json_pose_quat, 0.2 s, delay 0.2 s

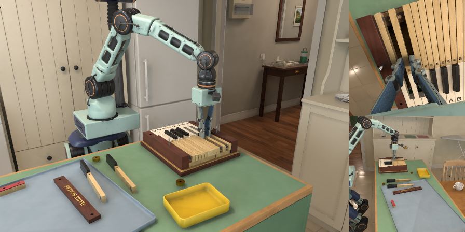R 512 243 72, -1 0 -100, 0 -100 0, 16. Base. Camera 1254 -379 472, -79 52 -32, 55 84 0
{"arm": {"position": [0.512, 0.243, 0.072], "rotation": [0.001, 1.000, 0.000, -0.005], "gripper": 0.016}, "base": [0.000, 0.000, 0.000]}

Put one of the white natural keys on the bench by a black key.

{"arm": {"position": [0.512, 0.243, 0.069], "rotation": [0.001, 1.000, -0.002, -0.005]}}
